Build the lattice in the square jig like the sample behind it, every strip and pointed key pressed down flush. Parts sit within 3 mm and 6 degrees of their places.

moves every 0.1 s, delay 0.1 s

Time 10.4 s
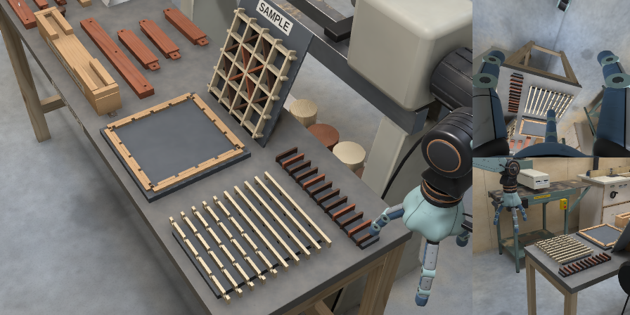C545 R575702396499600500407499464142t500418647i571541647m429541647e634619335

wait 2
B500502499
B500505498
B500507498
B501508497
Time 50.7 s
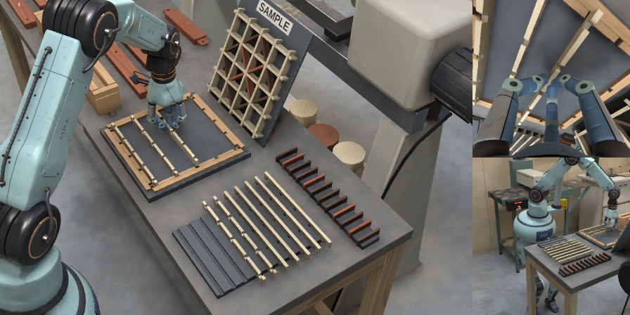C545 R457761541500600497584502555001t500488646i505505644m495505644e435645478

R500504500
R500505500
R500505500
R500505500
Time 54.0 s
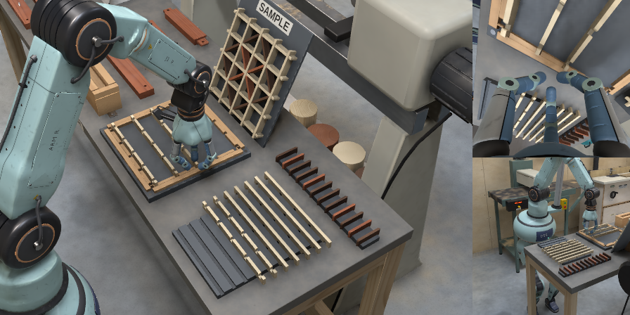C545 R478756497500600499584501554020t500482647i516509646m484509647e439631451

R524500450500500500500
R523501451
R522503453500500499500
R520505458500500499500
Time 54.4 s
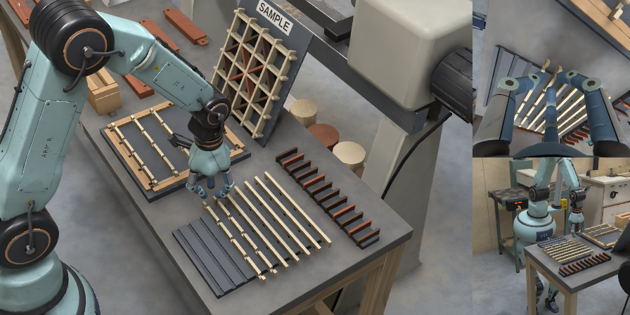C545 R487756478499600500584501554020t500482647i516509646m484509647e440629445

R516507466
R512508475
R508508485
R504506492500500500500
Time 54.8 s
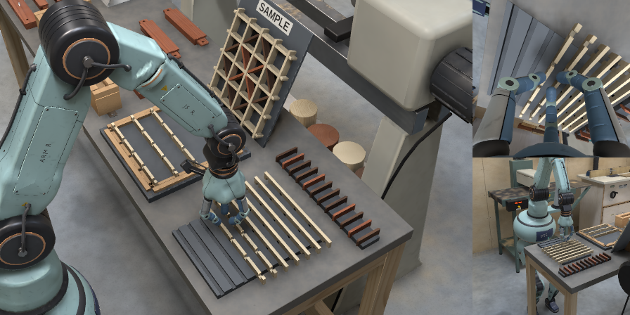C545 R495759462500600500584500554020t500482647i516509646m484509647e444630441

R501504498
R500502500
R500501500
hold
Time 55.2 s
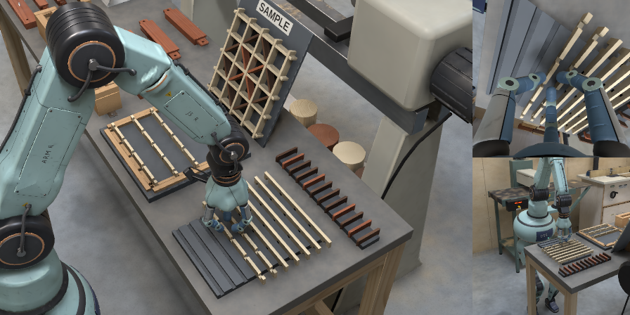C545 R496761460500600500584500554020t500482647i516509646m484509647e445631441

hold
R500503500
R500507500
R500509500
R500509500
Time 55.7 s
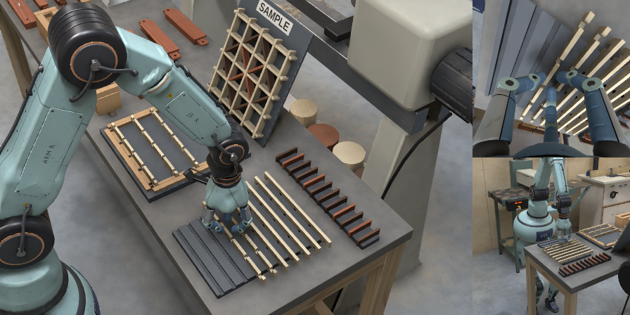C545 R496763460500600500584500554020t500482647i516509646m484509647e447632441

R500508501
R500506500
hold
R500500500
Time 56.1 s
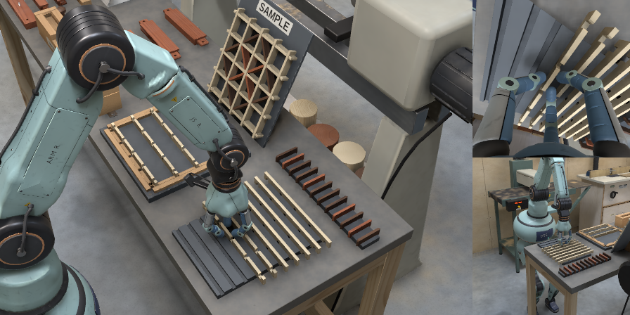C545 R496766460500600500584500554020t500482647i516509646m484509647e449633442

hold
hold
Rt500505500i496497500m505498500
hold
Rt500505500i496498500m505497500
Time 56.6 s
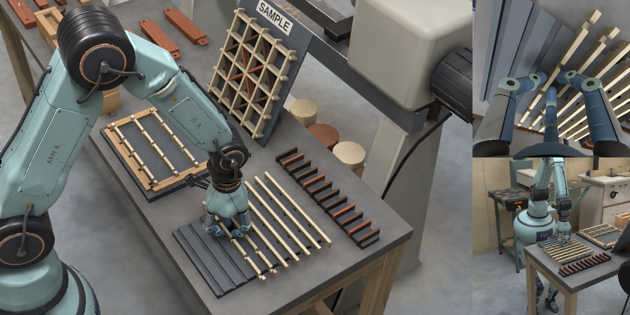C545 R496766460500600500584500554016t500484647i514508647m486508647e449633442

Rt500505500i496498500m505497500
Rt500505498i494496497m506496497
Rt500515491i483489488m517489487
Rt500523485i474484479m526483478
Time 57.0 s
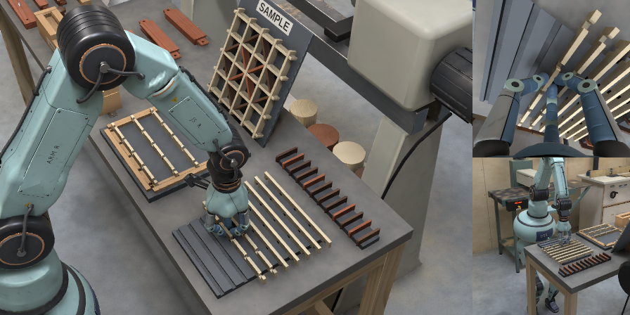C545 R496766460500600500584500554007t500487647i509507646m492506646e449633442

R500496500t500523485i479485482m520485482
R500491500t500524484i476484479m524484479
R500485500t500524484i476484478m524483478
R499481502t500524484
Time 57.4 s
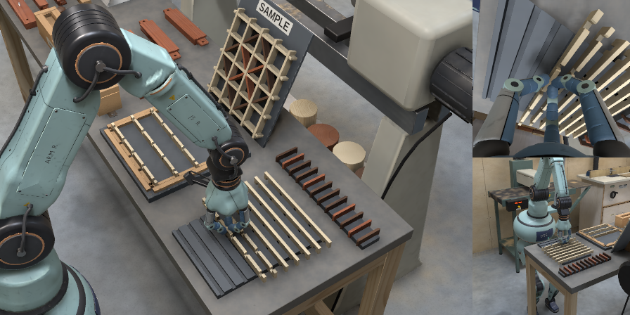C545 R496762460500600500584500554002t500489646i505506643m495506644e446631441

R498478508i476483478
R496479515
R492483525
R489489535
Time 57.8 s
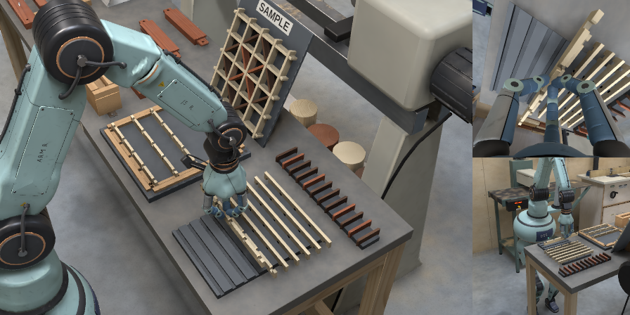C545 R494754465500600500584500554002t500489646i505506643m495506644e441629440

R487495544
R486499549500500500500
R485500551
R484500551
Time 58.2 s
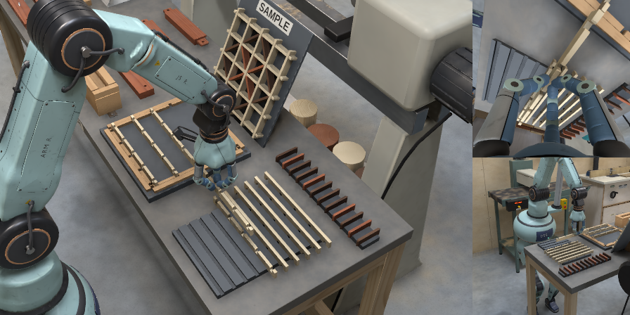C545 R489752485500600499584500554002t500489646i505506643m495506644e439629445

R484500551500500500500
R485500550
R485501551
R485501550
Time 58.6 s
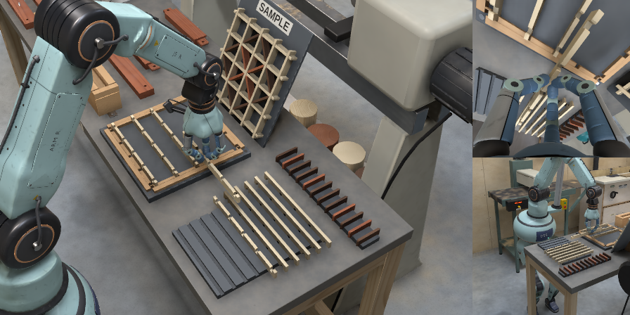C545 R481752510501600499584500554001t500489646i505506643m495506644e440634458

R485500550
R485500550
R485500549
R486500547
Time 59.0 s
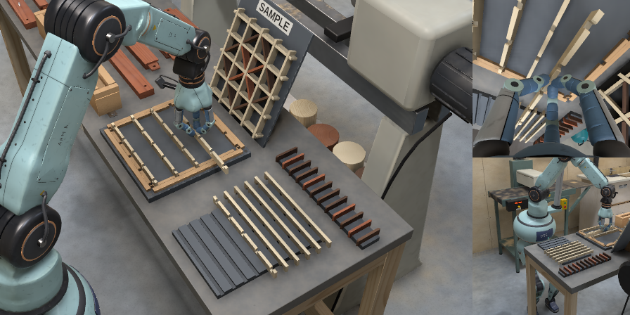C545 R474752529500600499584501554001t500489646i505506643m495506644e439639467

R488502540
R490504533
R494508522
R496511514
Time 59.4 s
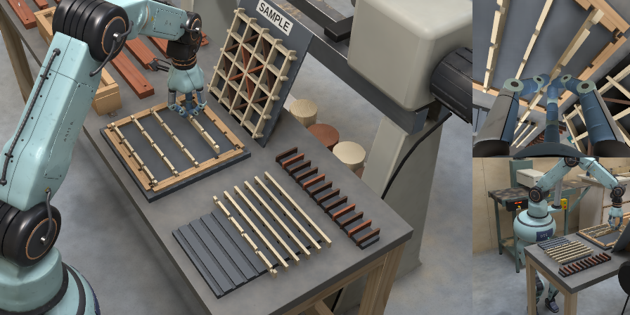C545 R469753546500600499584501554001t500489646i505506643m495506644e439646477

R498512507
R499513502500500499500
R500510500
R500507500
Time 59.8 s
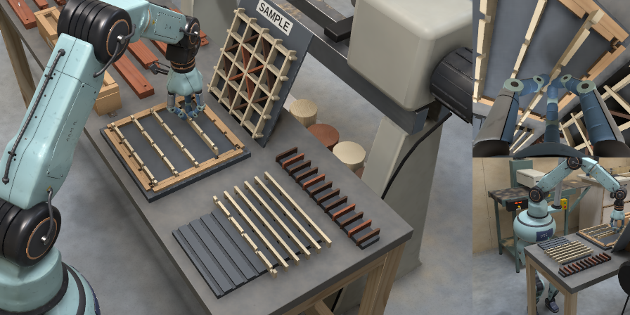C545 R469759549501600499584500554001t500489646i505506643m495506644e439650481

hold
hold
hold
R500501500500500501500
R500502500498500502500
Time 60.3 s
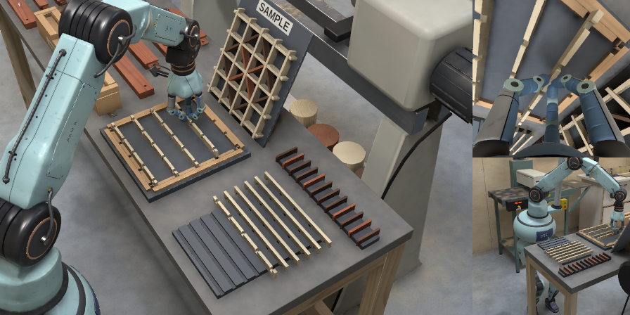C545 R469760549501600499584500554001t500489646i505506643m495506644e439651482

R500503499498500502500
R500503500499500501500
R500503500
R500505500
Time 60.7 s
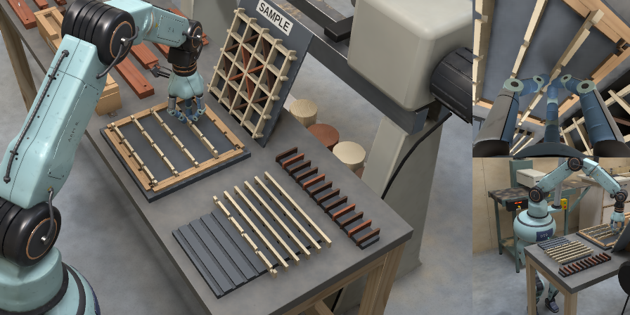C545 R469761548499600497584503554001t500489646i505506643m495506644e440653483

R500506500
R500506500
R500504500
R500502500
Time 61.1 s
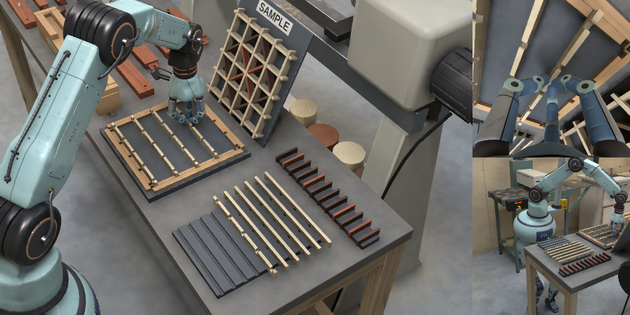C545 R469763548499600497584503554001t500489646i505506643m495506644e440654484

hold
hold
Rt500515491i484489488m516489488
Rt500503499i497498499m503498499
R500500500t500498500i501501500m499501500
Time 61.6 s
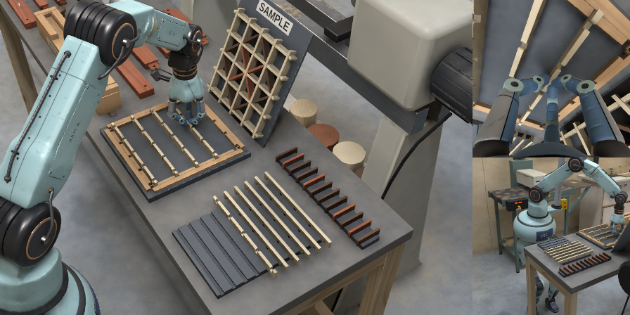C545 R469764548499600497584503554002t500488646i505506644m495506644e440654484

Rt500497500i503502500m497502500
Rt500497499i503501499m497501499
hold
Rt500499500
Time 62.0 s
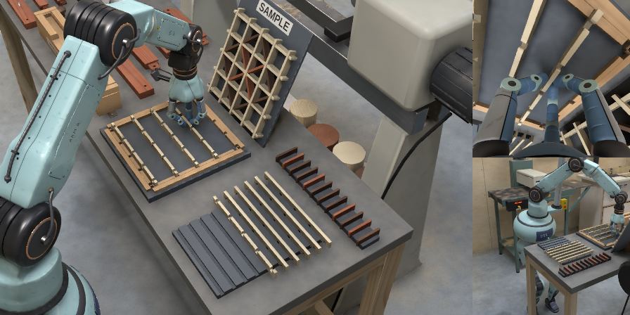C545 R469764548499600497584503554009t500485646i508508644m492508644e441654484

hold
hold
R500499500
R500497500
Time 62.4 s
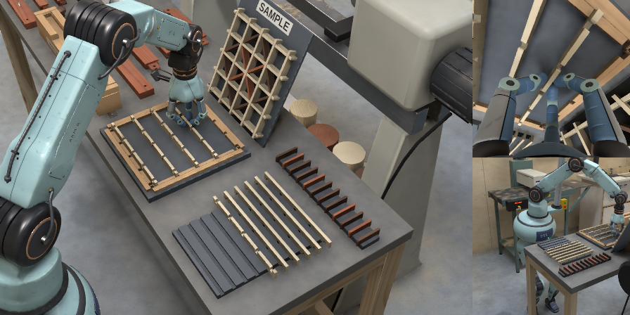C545 R469764548499600497584503554011t500484646i509508643m491508644e440654484

R500495500i501500501m499501501
R500493499t500499500i503501501m497501501
R501490497i504501502m495501502
R503488492t500498501i505501502m495501502
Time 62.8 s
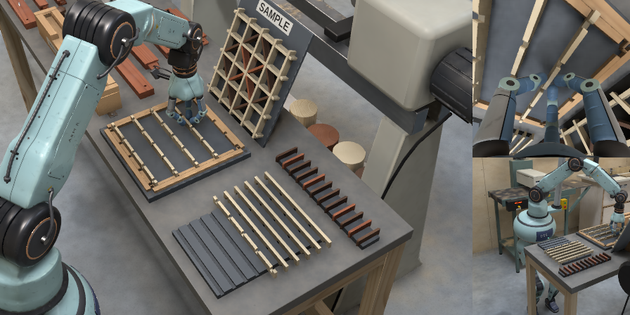C545 R469762548499600497584503554012t500484646i510508644m490508644e440653483

R507487483
R511489473m498500501
R515494462m498500501
R517498455500500500500i501500501
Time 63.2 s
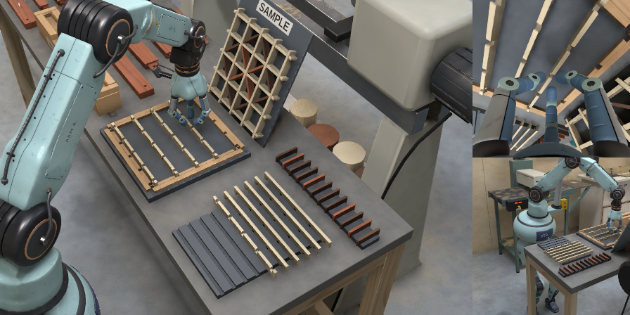C545 R472757541499600497584503554019t500482647i515509646m486509646e440647477

R519499450
R520499448500500500500
R520500448
R520500448500500499500
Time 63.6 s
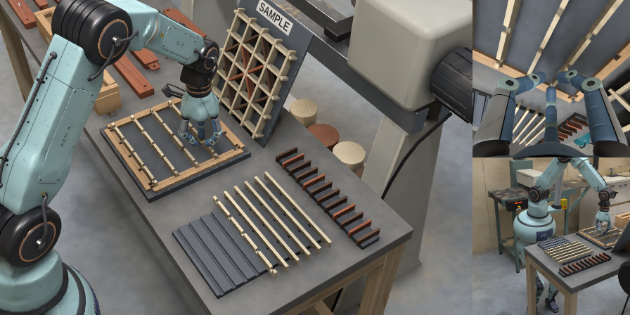C545 R480756520499600498584502554020t500482647i516509647m484509647e442639465

R521500448
R520500448500500500500
R520500448500500500500
R520500448500500499500
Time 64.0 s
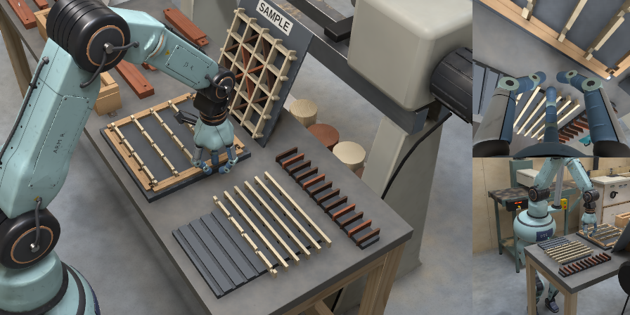C545 R489756497499600499584501554020t500482647i516509647m484509647e444634454

R520502449
R518504453500500500500
R515506460
R512507470
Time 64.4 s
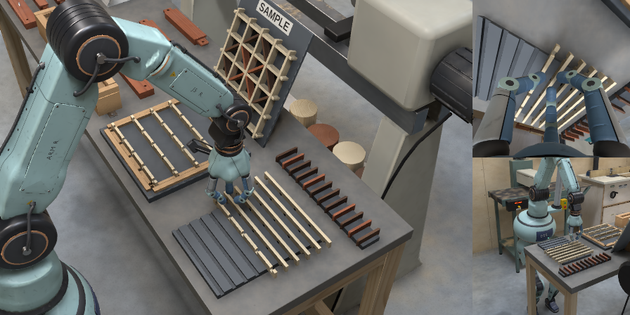C545 R498757475500600500584500554020t500482647i516509647m484509647e445632445

R508508480
R505507488
R502505494500500499500
R500503499
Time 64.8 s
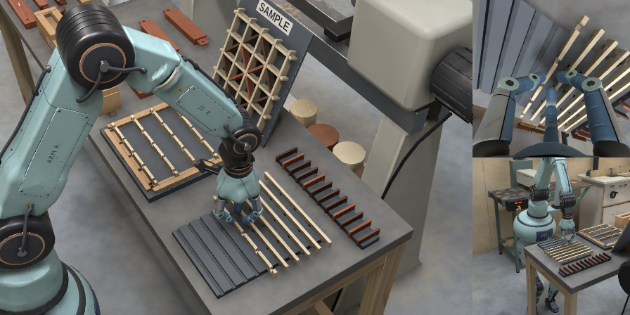C545 R502760465500600500584500554020t500482647i516509647m484509647e449633443

hold
hold
R501504500
R501507500
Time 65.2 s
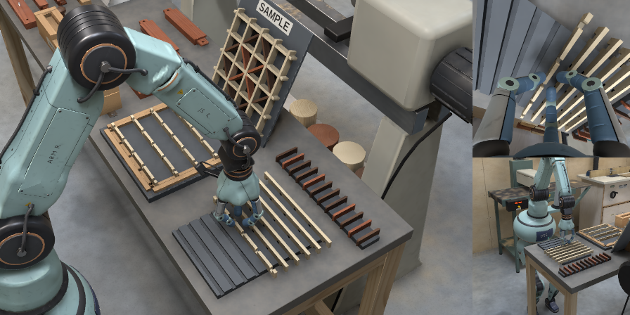C545 R502761464500600500584500554020t500482647i516509647m484509647e449633443

R500509500
R500510500
R500508500
R500505501
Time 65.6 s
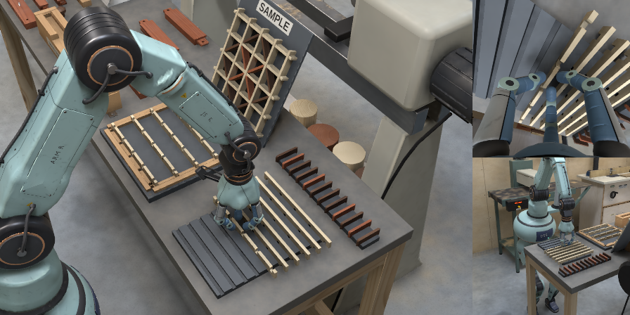C545 R502765464500600500584500554020t500482647i516509647m484509647e452635444

hold
hold
hold
Rt500506500i495497500m505497500
hold
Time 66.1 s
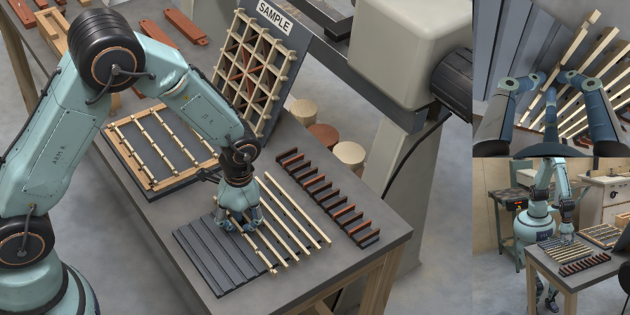C545 R502766465500600500584500554018t500483647i515509647m485509647e452635444

Rt500506500i495497500m505497500
Rt500501499i498499499m502499499
Rt500511494i487492492m513492492
Rt500520487i477486482m523486482
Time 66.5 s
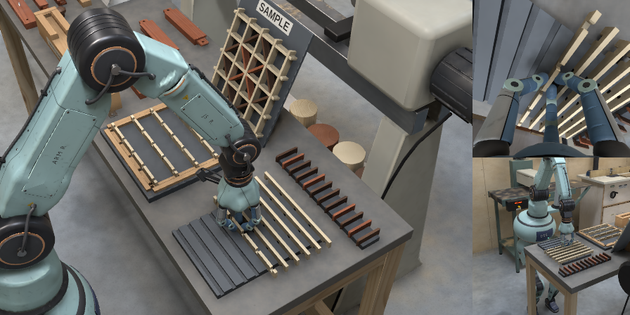C545 R502766464500600500584500554010t500486647i511507647m489507647e452635444

Rt500526483i473482477m527483477
Rt500526483i477483480m523484480
R500498500t500525484i475483478m525484478
R500494500
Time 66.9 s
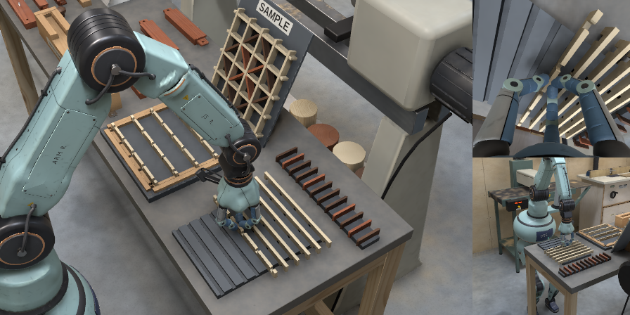C545 R502766464500600500584500554001t500488646i505505644m495505643e452635444

R500488500
R500482500
R499479504
R498478511
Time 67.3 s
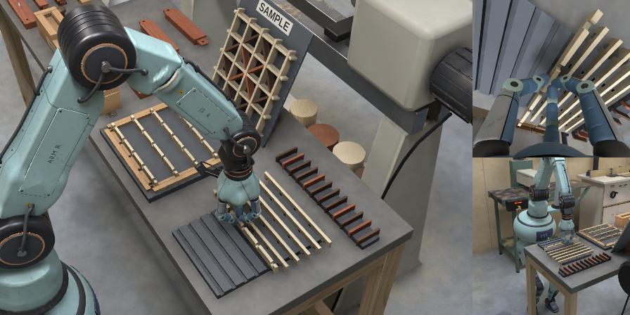C545 R502760465500600500584499554001t500488646i505505644m495505643e449633443

R495481521
R493486532
R491492542
R489497548
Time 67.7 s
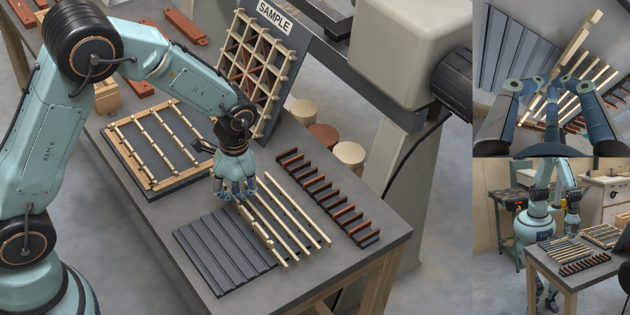C545 R499752476501600500584499554001t500488646i505505644m495505643e444631444

R488500551
R488500553500500500500
R488500553
R488500553
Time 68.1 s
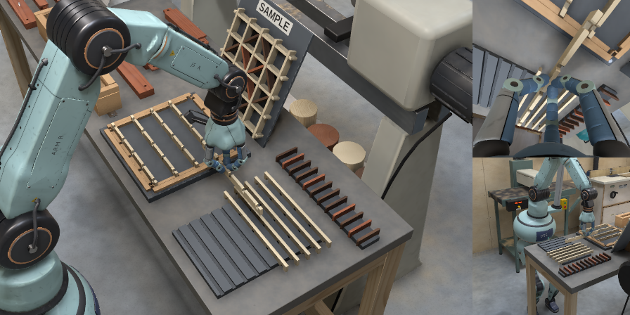C545 R494752499500600499584500554001t500488646i505505644m495505643e444634452

R488501552
R489500551
R489500552
R488500552
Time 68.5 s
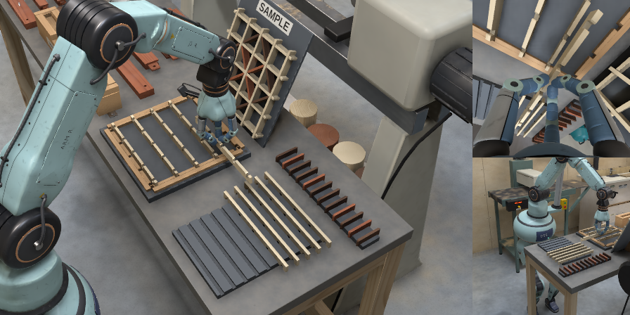C545 R489752522500600499584500554001t500488646i505505644m495505643e445640464

R488501552
R488501550
R490501545
R491502539
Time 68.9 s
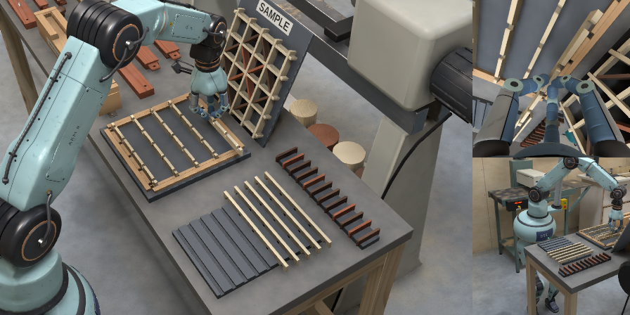C545 R483752546500600499584500554001t500489646i505505644m495505643e444652479

R493506529
R496510519500500500500
R498512510
R499512504
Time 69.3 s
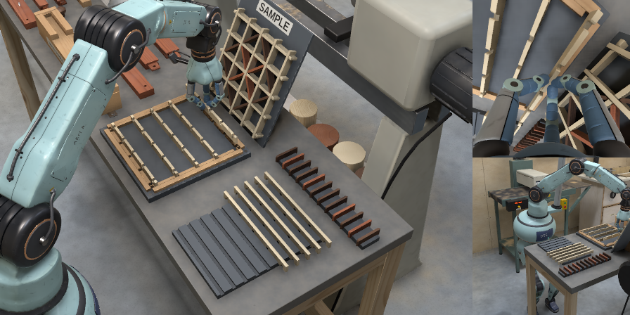C545 R480756556500600499584501554001t500489646i505505644m495505643e444659486

R500511501
R500508500
R500505499
hold
